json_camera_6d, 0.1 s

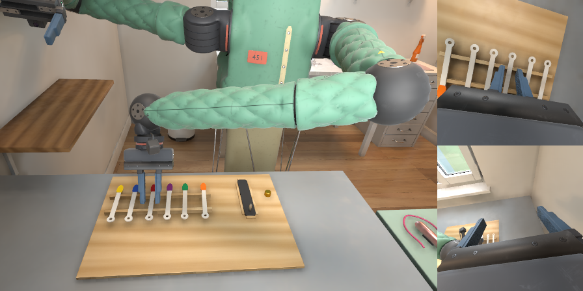R -392 -219 538, 2 85 -52, -98 -8 -16, 110. L -166 128 674, -1 100 8, -99 0 -10, 24. Camera 526, 5 -84 -54
{"right": {"position": [-0.392, -0.219, 0.538], "rotation": [0.180, -0.519, -0.836, -0.984, -0.077, -0.163], "gripper": 0.110}, "left": {"position": [-0.166, 0.128, 0.674], "rotation": [0.104, 0.082, -0.991, -0.995, 0.003, -0.104], "gripper": 0.024}}

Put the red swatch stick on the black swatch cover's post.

{"right": {"position": [-0.392, -0.219, 0.538], "rotation": [0.180, -0.520, -0.835, -0.983, -0.078, -0.164], "gripper": 0.110}, "left": {"position": [-0.166, 0.135, 0.678], "rotation": [0.104, 0.081, -0.991, -0.995, 0.004, -0.104], "gripper": 0.024}}
